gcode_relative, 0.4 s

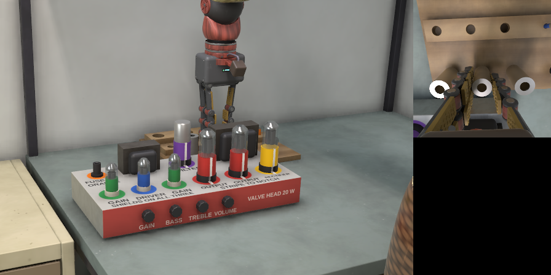R 765 46 62, -1 0 -100, 0 -100 0, 27. Base. Camera -405 690 505, 84 -44 -32, -46 -89 3

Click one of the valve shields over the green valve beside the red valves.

G91 G1 X-0.7 Y-0.5 Z1.9 A0.0 B0.0 C0.0 S16.8
